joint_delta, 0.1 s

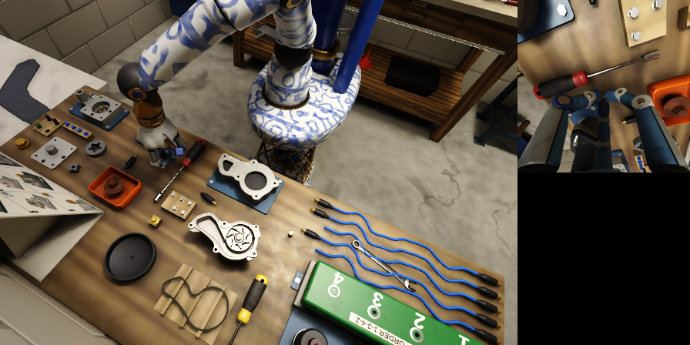R joints -17 37 -51 107 36 53 -4, 471 -165 58, 0 0 -100, 68 -74 0, 8, tips 0 -12 146, 10 6 146, -11 6 146. Torso joints 516. Base. Camera 753 231 671, -50 -22 -84, -47 88 5

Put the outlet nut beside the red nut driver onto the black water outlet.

R474459434492464559603492t500509495i488493492m512493493 B500500500
